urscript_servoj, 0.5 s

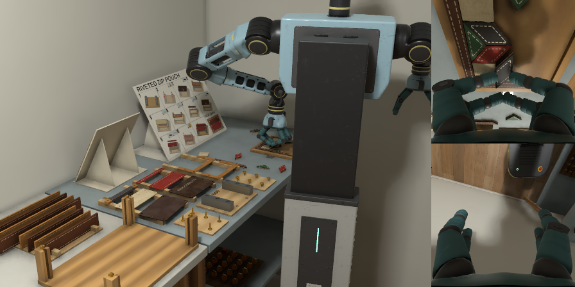R joints 29 86 -42 142 78 -86 -35, 305 -275 195, 0 0 -100, 0 100 0, 112, tips 19 -66 131, 19 66 131, -19 66 131, -19 -66 131. L joints 36 62 -81 125 -130 76 -38, 274 214 22, -9 2 -100, -24 -97 0, 14, tips 19 15 109, 19 -15 109, -19 -6 108, -19 6 108. Torso joints 842. Base. Camera -1571 -73 739, 90 25 -35, 27 -96 0
servoj([0.5066, 1.4928, -0.7258, 2.4845, 1.3555, -1.4938, -0.6032]) # right
rq_move(0) # right
set_thumb([0.019, -0.066, 0.131]) # right
set_index([0.019, 0.066, 0.131]) # right
set_middle([-0.019, 0.066, 0.131]) # right
set_ring([-0.019, -0.066, 0.131]) # right
servoj([0.6305, 1.0834, -1.4201, 2.1783, -2.2607, 1.3314, -0.6549]) # left
rq_move(223) # left
set_thumb([0.019, 0.015, 0.109]) # left
set_index([0.019, -0.015, 0.109]) # left
set_middle([-0.019, -0.006, 0.108]) # left
set_ring([-0.019, 0.006, 0.108]) # left
set_torso([0.842])
set_base([0.000, 0.000, 0.0000])

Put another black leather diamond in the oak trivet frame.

servoj([0.5066, 1.4933, -0.7256, 2.4843, 1.3566, -1.4933, -0.6039]) # right
servoj([0.6416, 1.0606, -1.4289, 2.1556, -2.2643, 1.3310, -0.6704]) # left
rq_move(255) # left
set_thumb([0.019, 0.011, 0.106]) # left
set_index([0.019, -0.008, 0.105]) # left
set_middle([-0.019, -0.002, 0.105]) # left
set_ring([-0.019, 0.002, 0.105]) # left
set_base([0.000, 0.000, -0.0005])
